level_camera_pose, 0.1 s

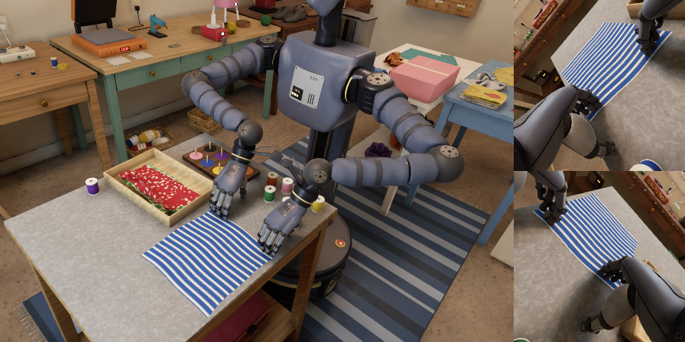R -17 725 810, 3 100 6, -52 6 -85, 84, tips 15 -3 125, 21 96 126, 4 95 126, -13 97 121, -28 97 106. L 105 726 683, 5 100 3, 83 -6 55, 62, tips 15 -8 125, 21 -85 125, 5 -86 125, -13 -86 122, -28 -88 109. Base. Camera 1525, 4 59 81, 100 -7 0
R496681452503600506448506415084t500500500i500500500m500500500r500500500l500500500 L526681421505600503583494555062t500500500i500500500m500500500r500500500l500500500 B500500500

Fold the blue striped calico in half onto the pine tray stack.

R495679452502600504449505414082t500502500i500499500m500498500r500498500l500499501 L526679420504600503583495555062r500502500l500501500
